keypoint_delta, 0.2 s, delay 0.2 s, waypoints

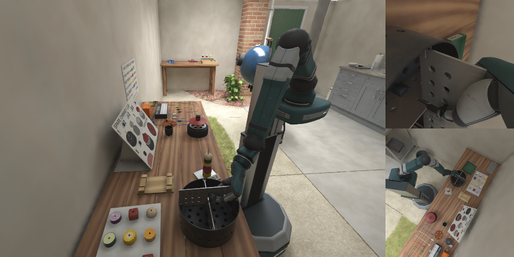R 87 510 436, -81 58 -1, 12 16 -98, 0, tips 15 40 125, 24 55 125, 6 52 125. Base. Camera 1488, 1 48 88, 100 -2 0

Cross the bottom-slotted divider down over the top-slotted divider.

R501512501499500499499500499t496513495i499494498m500493496 B500500500
